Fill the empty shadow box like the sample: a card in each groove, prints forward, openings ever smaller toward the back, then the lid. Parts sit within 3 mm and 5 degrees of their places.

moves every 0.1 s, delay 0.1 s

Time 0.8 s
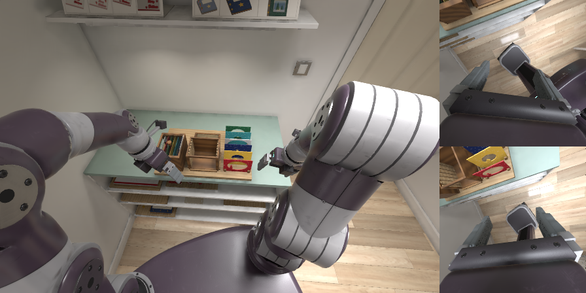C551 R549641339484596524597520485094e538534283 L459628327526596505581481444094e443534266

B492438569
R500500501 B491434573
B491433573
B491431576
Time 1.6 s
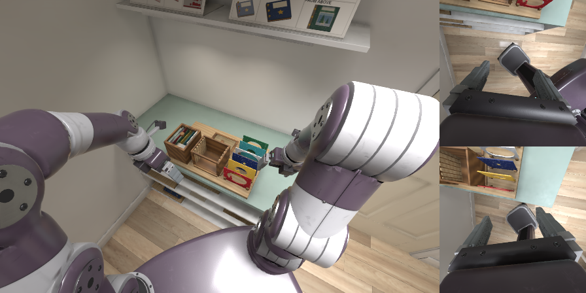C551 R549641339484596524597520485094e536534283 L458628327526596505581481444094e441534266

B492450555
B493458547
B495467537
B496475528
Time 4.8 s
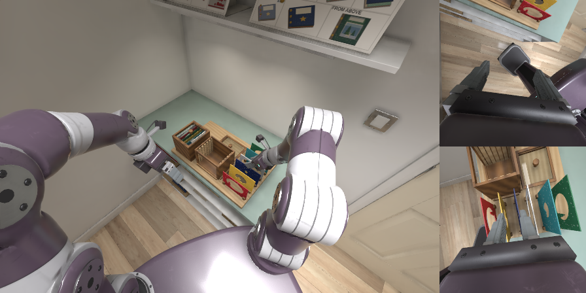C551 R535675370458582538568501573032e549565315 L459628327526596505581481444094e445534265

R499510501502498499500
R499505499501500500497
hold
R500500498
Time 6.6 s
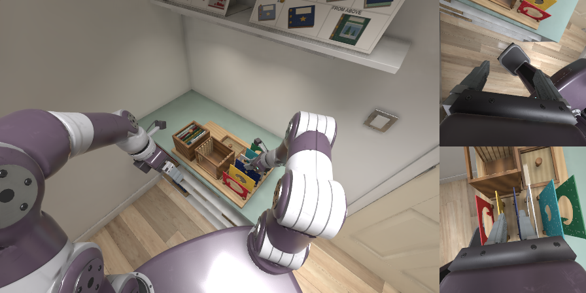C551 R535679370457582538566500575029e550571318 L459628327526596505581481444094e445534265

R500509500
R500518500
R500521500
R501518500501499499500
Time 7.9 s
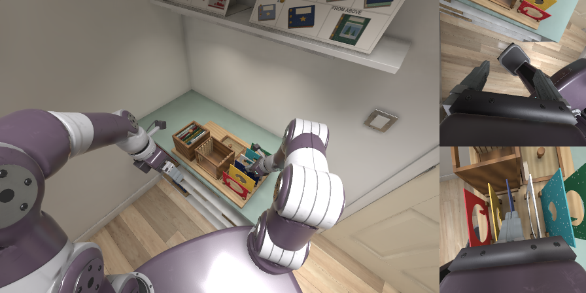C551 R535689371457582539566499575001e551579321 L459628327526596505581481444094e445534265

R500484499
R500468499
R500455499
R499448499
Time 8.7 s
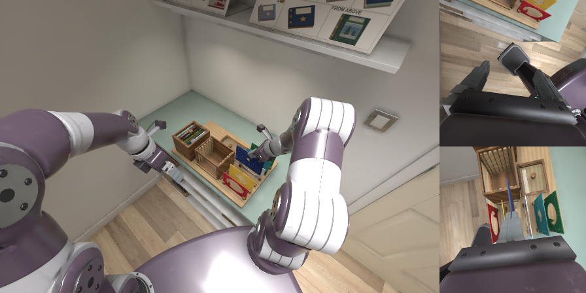C551 R535657372458582539567498575001e547557310 L459628327526596505581481444094e445534265

R469479530498500499500
R463492536498500499500
R461497538499500498500
R461498538499500498500
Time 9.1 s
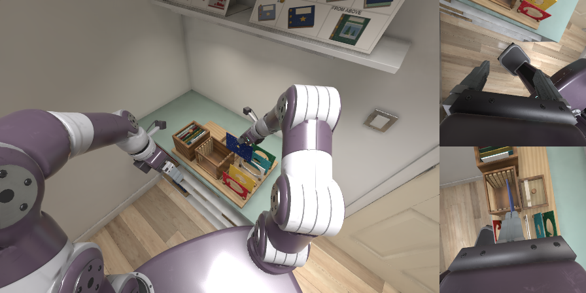C551 R521650385460584536566500575001e540552314 L459628327526596505581481444094e445534265

R461498537499500499500
R463500535500500499500
R471505527501500499500
R481509518
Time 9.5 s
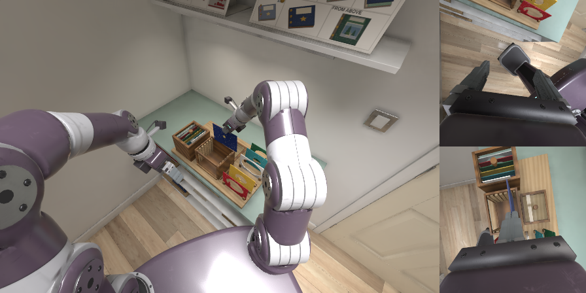C551 R505651401462586534566499575001e532557326 L459628326526596505581481444094e445534264

R490507509501500500500
R496504503
R499501501
hold
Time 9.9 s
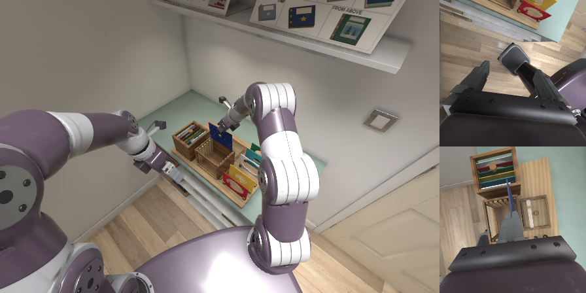C551 R501654405462586534566499575001e529561331 L459628326526596505581481444094e445534264

hold
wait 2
R500504498
R500508498499500501500
R499508498
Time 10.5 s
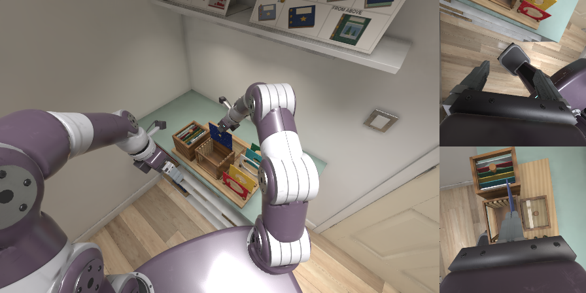C551 R501655405462586534566499575001e529562331 L459628326526596505581481444094e445534264

R499508499501500501500
R501512497503500503500
R503517495504501505500
R504526495503500504500
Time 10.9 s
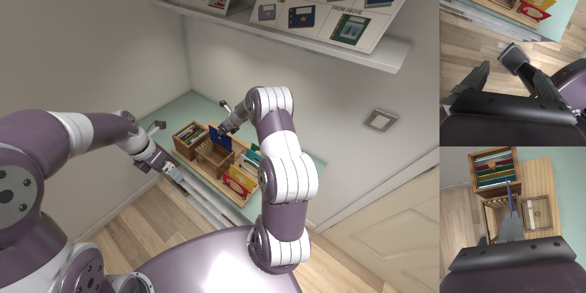C551 R501660405460585535566500575001e530565332 L459628326526596505581481444094e445534264

R503534496502500502500
R500540497
R499541498
R500534498
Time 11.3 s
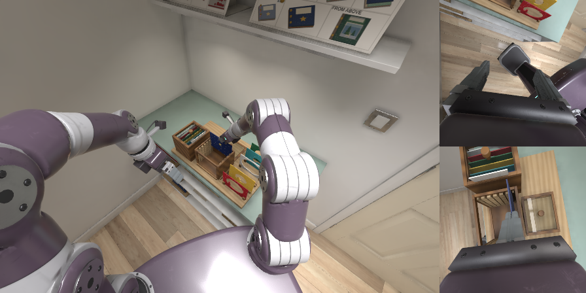C551 R502674404457582538566500575001e531575335 L459628327526596505581481444094e445534265

R500525497
R500515498
R499508498
hold
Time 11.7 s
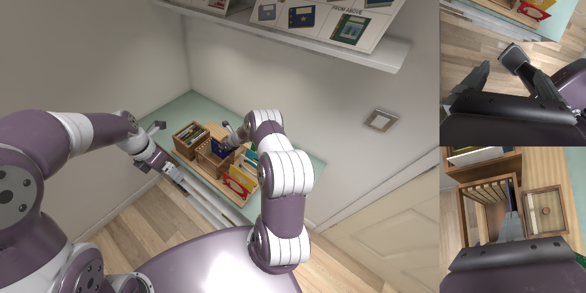C551 R502686403457582538566500575001e530585338 L459628326526596505581481444094e445534264

R499500498500500500510
R499500498500500500506
R500499499
hold
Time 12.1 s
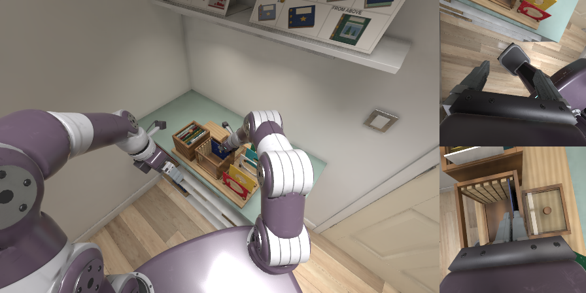C551 R502687403457582538566500575004e530586338 L459628326526596505581481444094e445534264

hold
hold
hold
R500484499
R503471498500500500506
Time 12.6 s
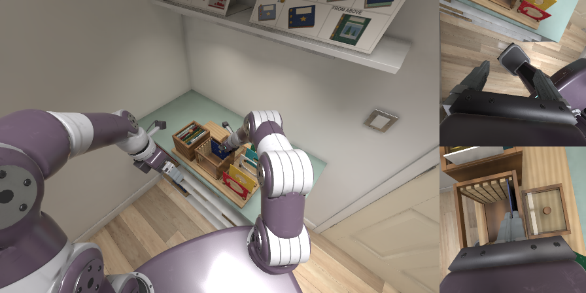C551 R502686403457582538566500575004e530585338 L459628326526596505581481444094e445534264

R518471492
R536479488500500500511
R548490484
R553497483500500500506
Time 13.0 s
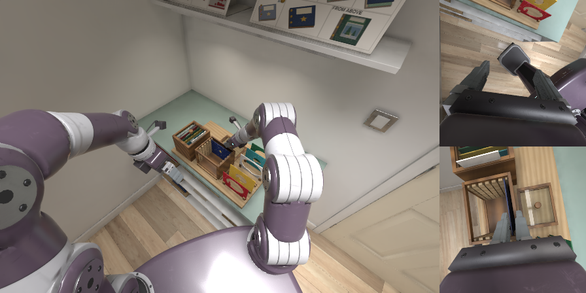C551 R513676400457582539567499575017e535576334 L459628326526596505581481444094e446534265

R553500483
R553501483500500500506
R553503483
R550505483
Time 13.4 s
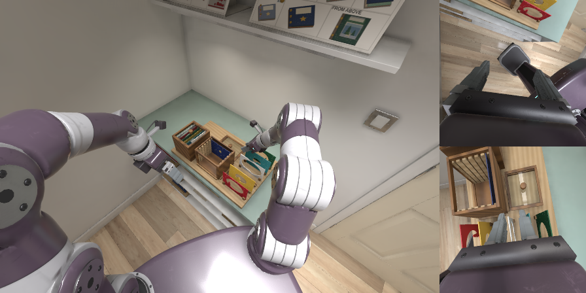C551 R536676393457581539567499575029e548574330 L459628327526596505581481444094e445534265

R539510487
R525515491
R512513495
R505507497500500499500
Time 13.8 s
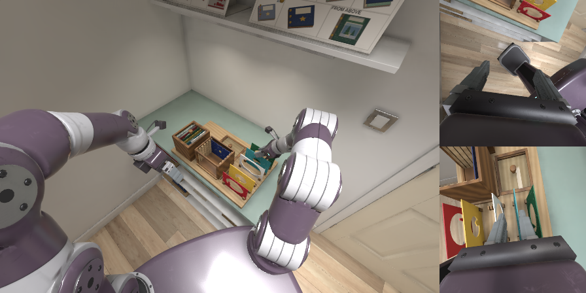C551 R550681389457581539566500575029e558578329 L458628327526596505581481444094e445534265

hold
R500500498
hold
hold
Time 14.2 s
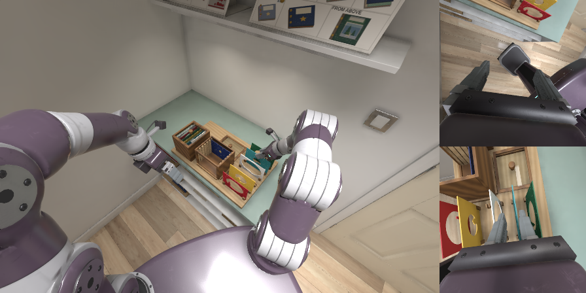C551 R551683389457582539566499575029e560579329 L459628327526596505581481444094e445534265

hold
hold
hold
R499507498
R499515499
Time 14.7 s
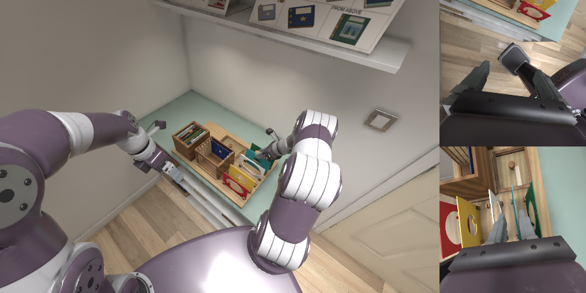C551 R551683389457582539566499575029e560579329 L459628327526596505581481444094e445534265

R499516500
R499513499
R500507498
R500501498500500499500
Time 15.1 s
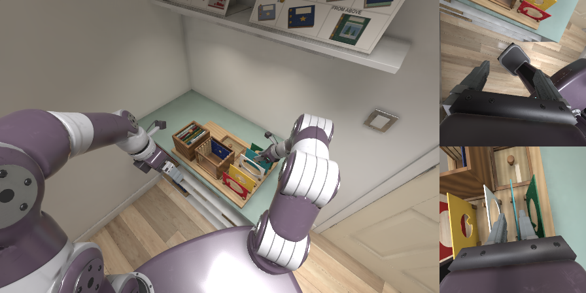C551 R551690389457582539566499575029e560585331 L459628327526596505581481444094e445534265

hold
R499498499500500500471
hold
hold
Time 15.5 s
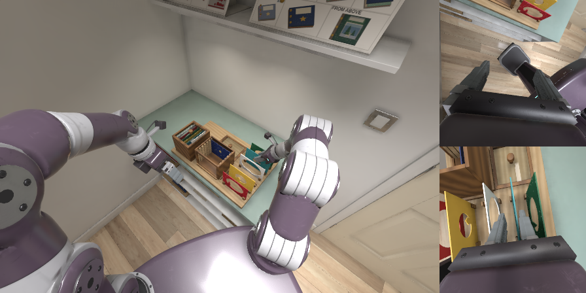C551 R551690389458582539566499575020e560585332 L459628327526596505581481444094e445534265

hold
hold
hold
R499486499
R499470499
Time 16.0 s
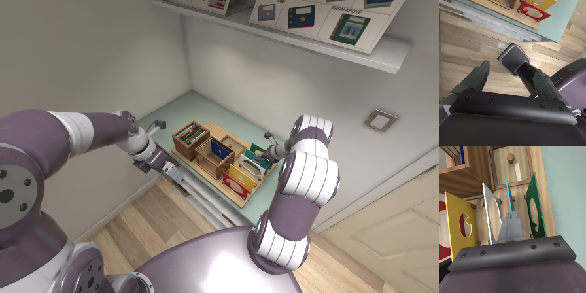C551 R551690389457582538566499575002e560585331 L459628327526596505581481444094e445534265

R499457498
R499450499
R500446499e493465482
R498447500e491470481
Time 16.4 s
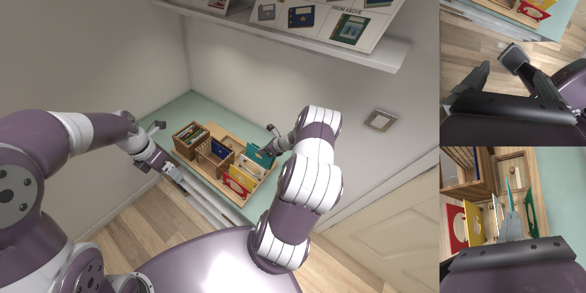C551 R551674389458582539567499575002e558572327 L459628326526596505581481444094e445534265

R488452502499500500500e486471485 Le499500500
R475459505
R462475508499499499500
R453489510498499498500
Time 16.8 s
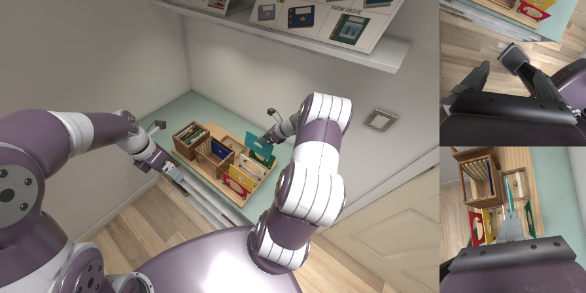C551 R546654390458582538567499574002e552560320 L459628327526596505581481444094e445534265

R449496511
R448497511499500499500
R448497510499500499500
R449497510499500499500
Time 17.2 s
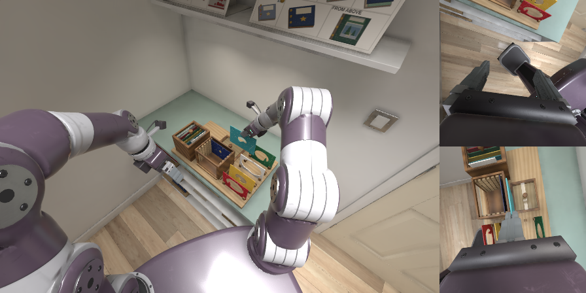C551 R525651395460585536566499575002e541558322 L459628327526596505581481444094e445534265

R450498511499500499500
R454502509
R466506506500500500500
R479509503
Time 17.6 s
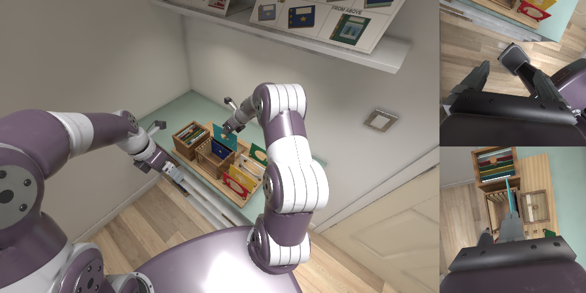C551 R504651400462586534566500575002e531559326 L459628327526596505581481444094e445534265

R489507501
R496503500
R499501499
R499500499
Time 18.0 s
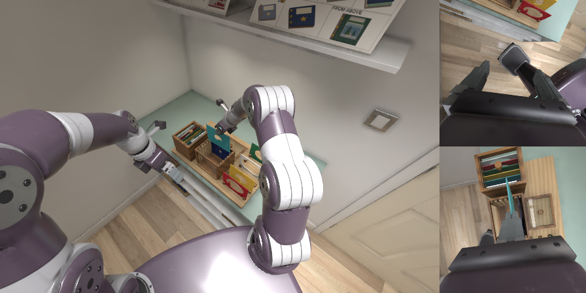C551 R498655401462586534566500575002e528561328 L459628326526596505581481444094e445534264

hold
hold
hold
hold
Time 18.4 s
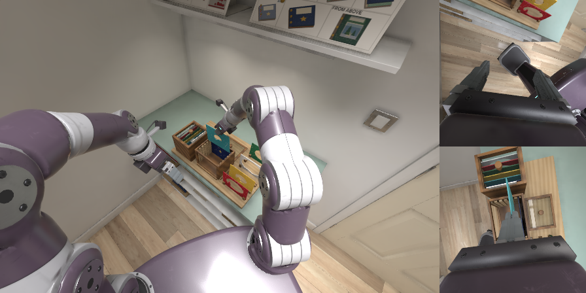C551 R498655401462586534566500575002e528562328 L459628326526596505581481444094e445534264

R500504499
R500509499
R500510499
R500508500501500501500
R501511498503500503500
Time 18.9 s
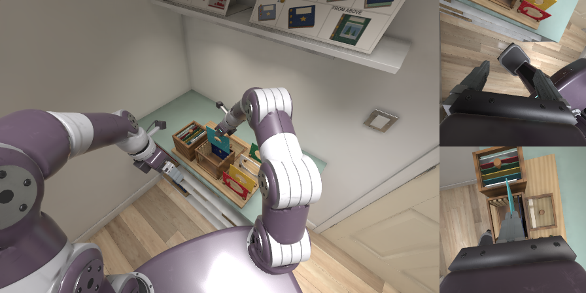C551 R498658401462586534566500575002e527564330 L459628326526596505581481444094e445534264

R503517495504500505500
R504526495503500504500
R503534496502500502500
R501539498
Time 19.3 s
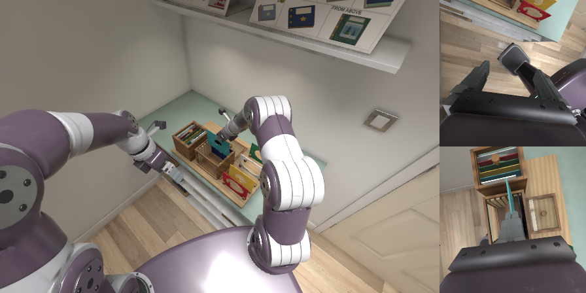C551 R499666401457582537566500575002e529570330 L459628327526596505581481444094e445534265

R500541498
R500534498
R500526498
R500516498
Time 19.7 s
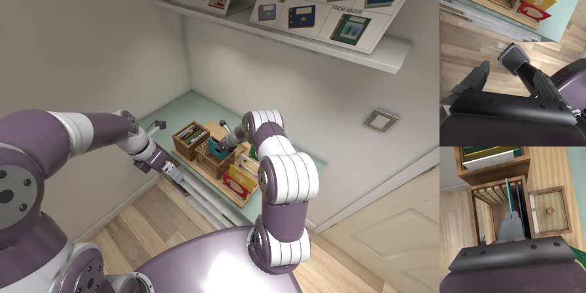C551 R499683400457582538566500575002e529583334 L459628326526596505581481444094e445534264

R500508498
hold
R500500498500500500510
R500499498500500500507
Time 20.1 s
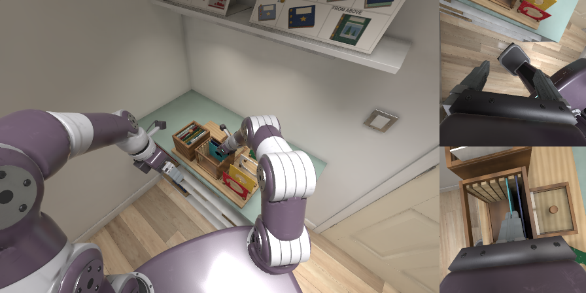C551 R499688400457582538566500575002e529587335 L459628326526596505581481444094e445534264

hold
hold
R499499499
hold
hold
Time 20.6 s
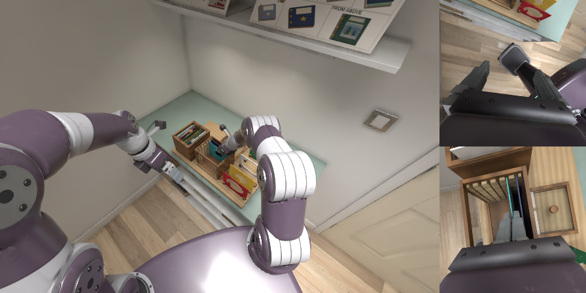C551 R499688400457582538566500575007e529587335 L459628326526596505581481444094e445534264

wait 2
R500484499
R502471497500500500504
R509469485
R518475472500500500506
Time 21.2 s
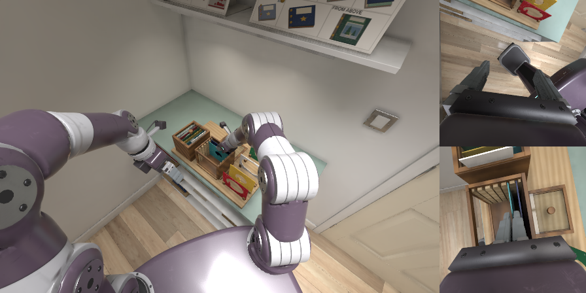C551 R499682400457582538566500575011e529582333 L459628326526596505581481444094e445534264

R527486462
R531496456500500500507
R532500455
R532501455499499499505
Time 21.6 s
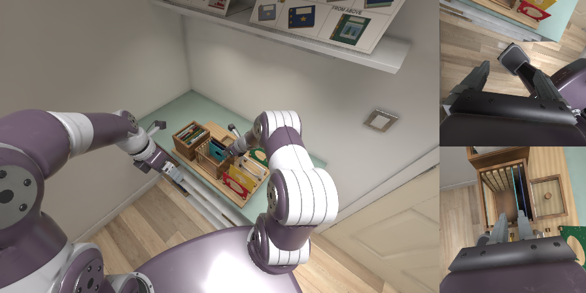C551 R510675386457581539567499575024e535573321 L459628326526596505581481444094e445534265

R532504455
R529508458
R521512468e513503491
R513515479e510506502
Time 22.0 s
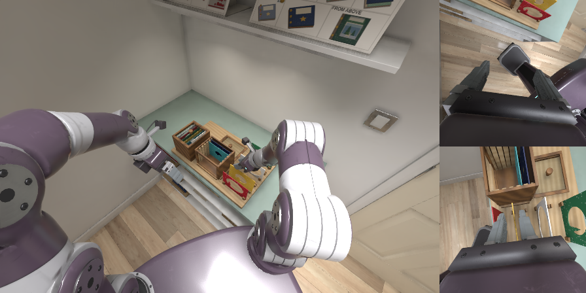C551 R523677367457582539566499575029e542570310 L459628327526596505581481444094e445534265

R507512489e507506504
R503507495e503504503
R501503497
hold
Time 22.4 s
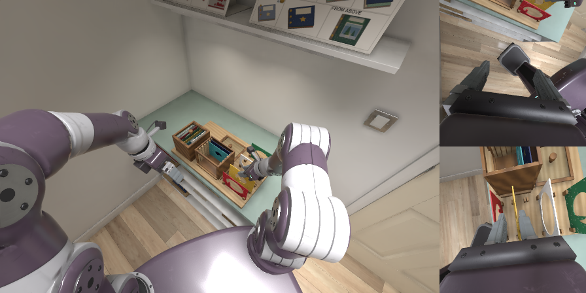C551 R527682362457582538566499575029e545573311 L459628327526596505581481444094e445534265

hold
hold
hold
R499508499
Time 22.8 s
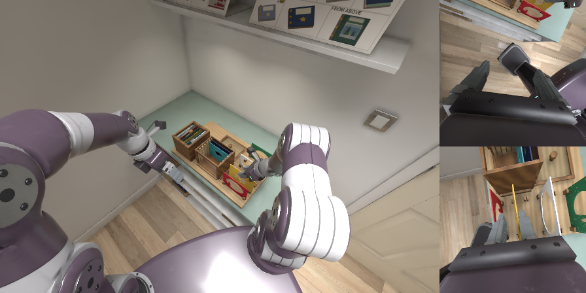C551 R527683362458582538566499575029e545573311 L459628327526596505581481444094e445534265

R499515499e503513510
R500516500e503512511
R500513499e502510508
R500507499e500506503
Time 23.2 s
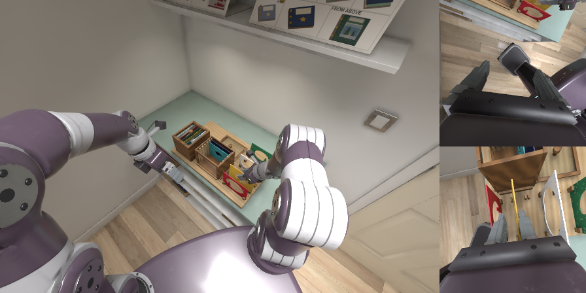C551 R527689362457582538566499575029e546577314 L459628327526596505581481444094e445534265

hold
hold
R500499498500501500471
hold
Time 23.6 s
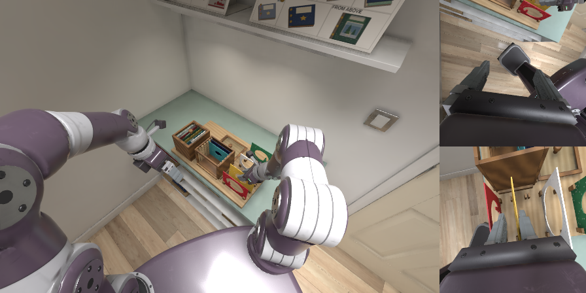C551 R527689362458582538566499575024e546578315 L459627327526596505581481444094e445534265

hold
R499499499
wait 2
R499484499
R499468499
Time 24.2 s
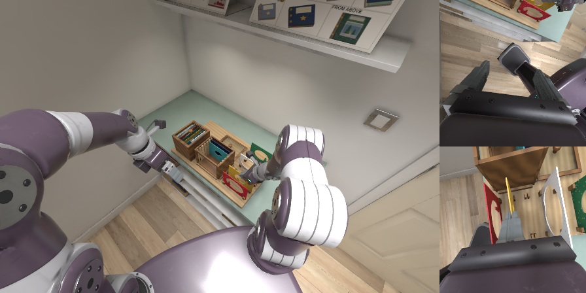C551 R527689362458582539566499575001e545578315 L459627327526596505581481444094e445534265

R500456499
R500448499
R499445499e496455485 Le500499500
R497445502e496455489 Le500498500
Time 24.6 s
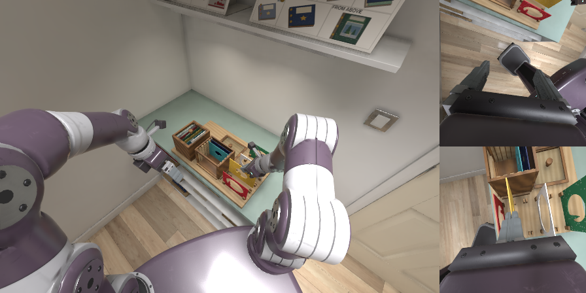C551 R527672362458582539567499574001e544563309 L459627327526596505581481444094e445534265

R489454512499499500500e492465495 Le500499501
R479466523
R470480532498499499500
R465491538498500498500
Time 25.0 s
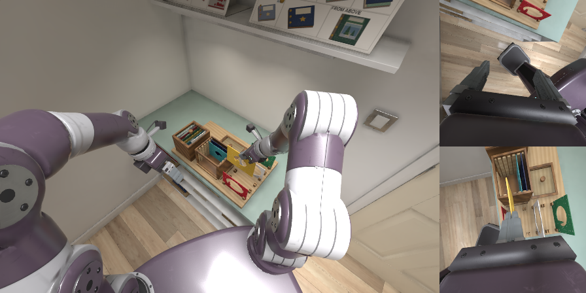C551 R523653367458583538566499575001e540549306 L459628327526596505581481444094e445534265

R463497541
R463498540499500499500
R464498538499500499500
R465499537500500499500
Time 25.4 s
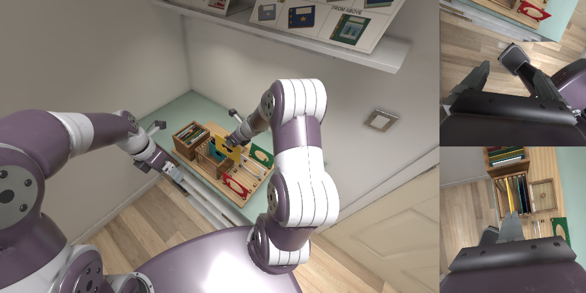C551 R507651384461585535566500575001e533550317 L459628327526596505581481444094e445534265

R473504529500500499500
R482509519
R490508510
R496504504
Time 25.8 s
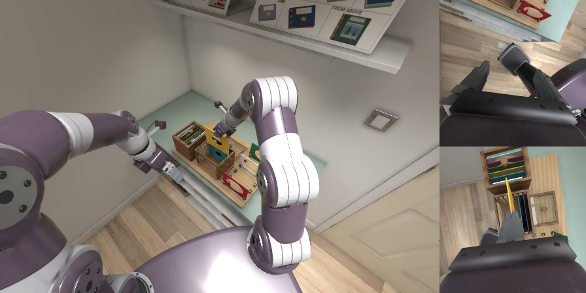C551 R496654396462586533566500575001e526556327 L459628326526596505581481444094e446534264

R499501501
hold
hold
hold
